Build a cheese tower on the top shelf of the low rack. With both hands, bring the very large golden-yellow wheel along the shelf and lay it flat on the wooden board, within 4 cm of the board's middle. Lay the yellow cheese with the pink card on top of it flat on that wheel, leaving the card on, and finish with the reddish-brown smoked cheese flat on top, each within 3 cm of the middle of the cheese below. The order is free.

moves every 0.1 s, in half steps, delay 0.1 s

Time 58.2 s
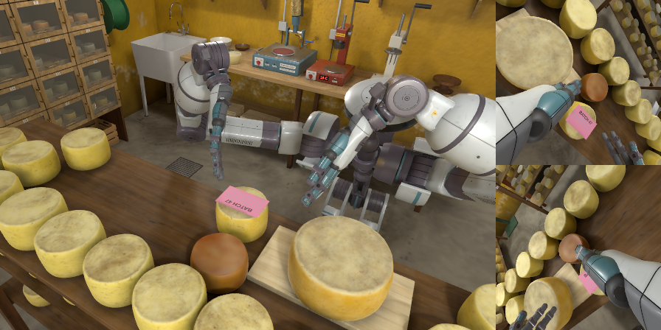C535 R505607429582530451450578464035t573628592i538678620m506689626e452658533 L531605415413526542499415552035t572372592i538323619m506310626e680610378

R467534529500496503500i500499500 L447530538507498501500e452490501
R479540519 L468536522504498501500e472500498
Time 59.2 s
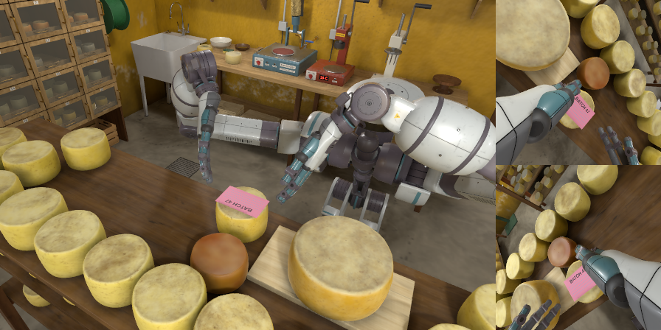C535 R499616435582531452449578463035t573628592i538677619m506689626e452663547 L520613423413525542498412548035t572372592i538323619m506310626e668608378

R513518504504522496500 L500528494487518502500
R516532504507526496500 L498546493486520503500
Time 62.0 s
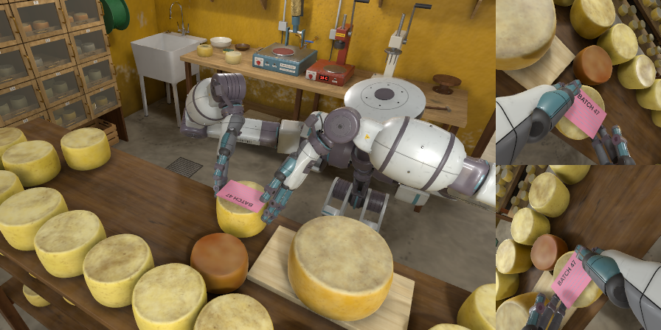C535 R509632429570535437443580481039t573628592i536681615m504693622e452664549 L512631427418533547500418558040t572372592i536318614m504306620e658613376

Ri503482518m505484517 Li504516517m505517518
R518494492i503482518m505483516 Li504517518
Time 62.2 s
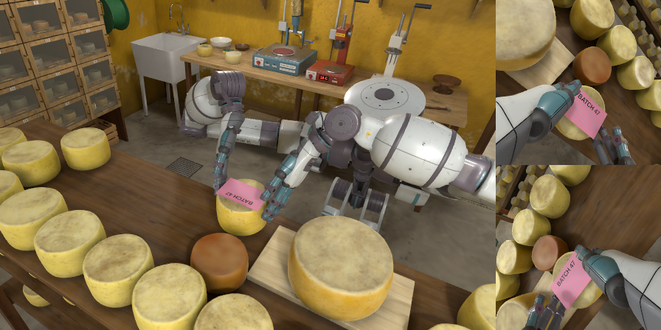C535 R509631429569535437443580481037t573628592i537680617m505691624e452663548 L512630427418534547499418558039t572372592i536318614m505307620e659611376

Rm505483516 Li504518518m505518519
Ri503482517 Li504519518m505516517
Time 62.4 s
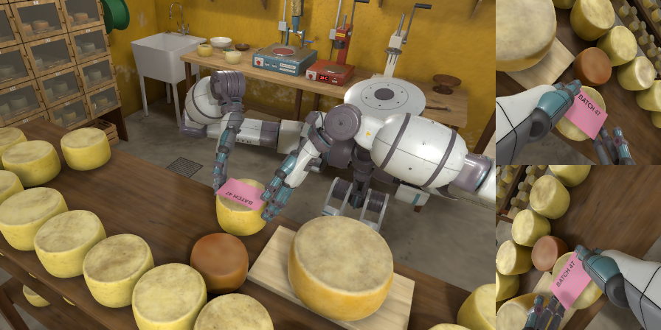C535 R508631429569535437442580482036t573628592i537678618m505690625e452663548 L512630426418534546499418558038t572372592i537320616m505308622e659611377

Li504520519m505517517
Ri502482517 Lm504517517
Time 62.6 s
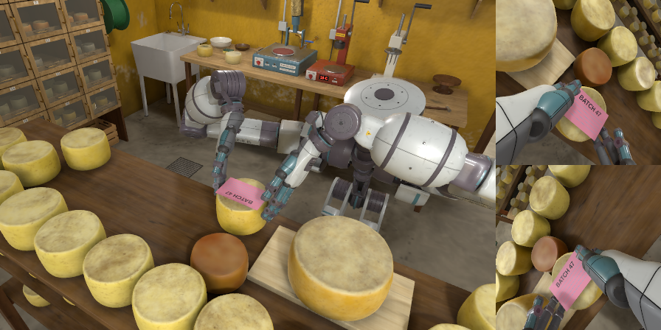C535 R508631429569536437442580482036t573628592i538678619m506690625e452663548 L512630426418535546498419558037t572372592i537321617m506309624e659611377

Rm505485515 Li503519518m504517517
hold
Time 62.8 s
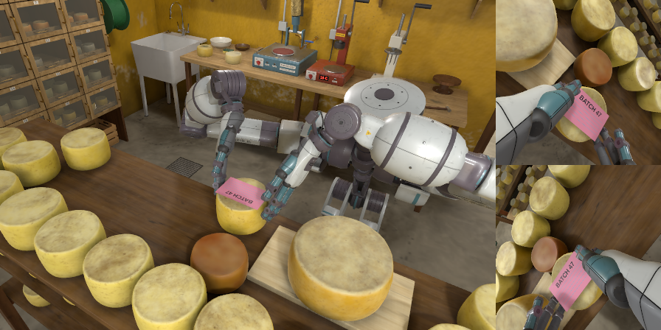C535 R508631430569536437442579482035t573628592i538678619m506689626e452663548 L512630426418535546498419558036t572372592i538322618m506310625e659610377

R524490489i502482517 L486488517i503519518
R524478489 L488476519i503519518
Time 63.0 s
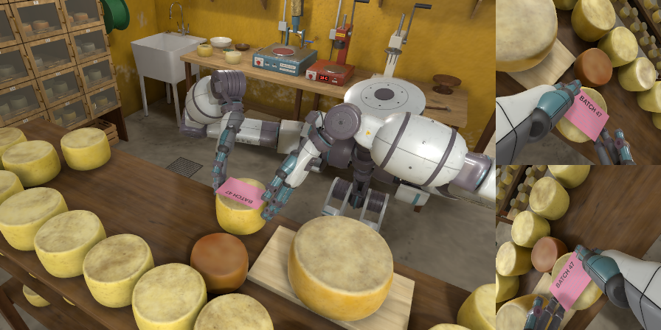C535 R508630429568536437442579482036t573628592i538678619m506690626e452663548 L512630426418535546498419558035t572372592i538322619m506310625e659610377

R525464488 L488464519
R528452488 L489452517m504516516
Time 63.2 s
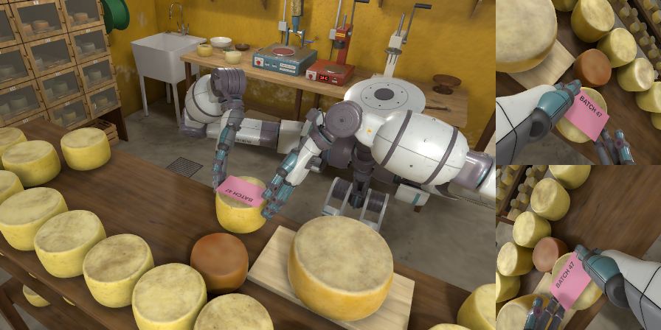C535 R508628429568536437442579482036t573628592i538678619m506690626e452663547 L512628426418535546498419558035t572372592i538323619m506311626e659610377

R533442482i501481517m504484515 L495438511i503519517
R542428473 L504424504m504516515
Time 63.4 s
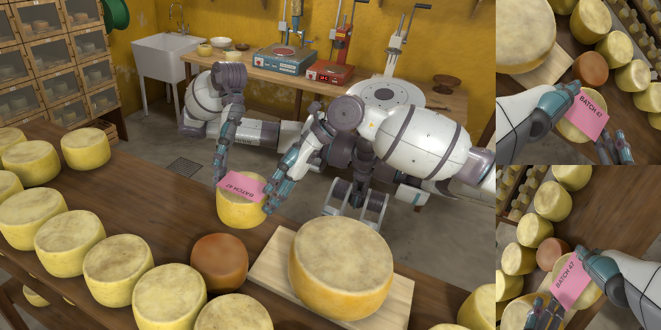C535 R509623429568536437442579483036t573628592i538678619m507690626e452661543 L513623426418535546498419558035t572372592i538323619m507311626e659609378

R555420462 L518418492e524512492
R572422450 L532420481e538516489
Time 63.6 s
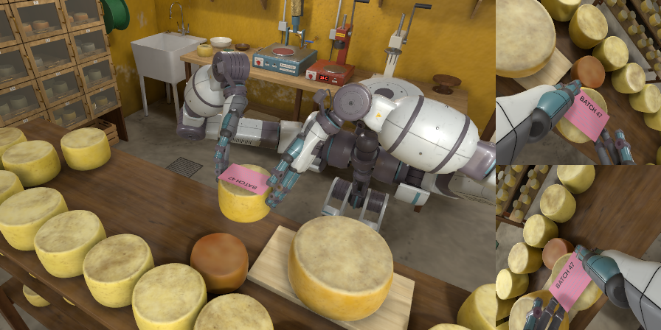C535 R511615427568536436442579483035t573628592i538677619m506689626e452657537 L515615424418535546497419558034t572372592i538323620m507311627e660607379

R587432439 L544430470m503515513e546528483
R596448431 L554444460e557542477
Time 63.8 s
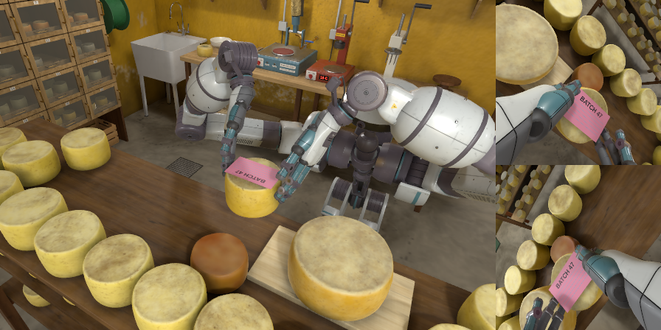C535 R516608423568537437441579483035t573628592i538677619m507689626e453652527 L520607419418535545497419558034t572372592i538324620m507311627e664606380

R601462425m504485514 L560462457m503514513e563550474
R603476423 L561474456i503517516e566556474
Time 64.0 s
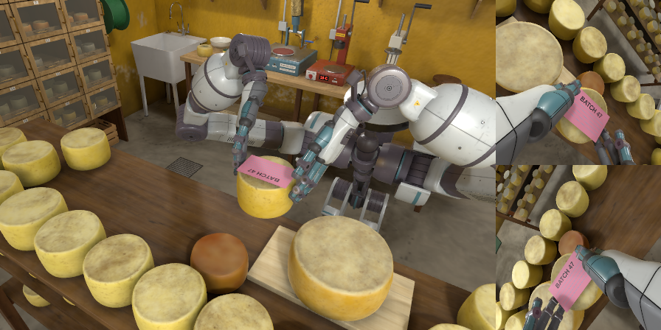C535 R524603417568537437441579483035t573628592i538677619m506689626e454646517 L528603413418535545497419558034t572372592i538324620m507312627e671607379

R603484423 L562484454i503517516e567560475
R604492425 L562492454e569564477
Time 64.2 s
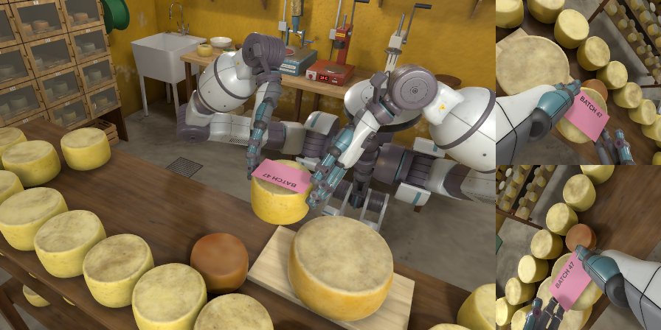C535 R533602409568537437441579483035t573628592i538677619m506689626e457641507 L537601406418535545498419558035t572372592i538323620m506311626e678610378

R604494425i500482517m504486513 L562494454m503514514e567564481
R604500425 L562498454e565564484
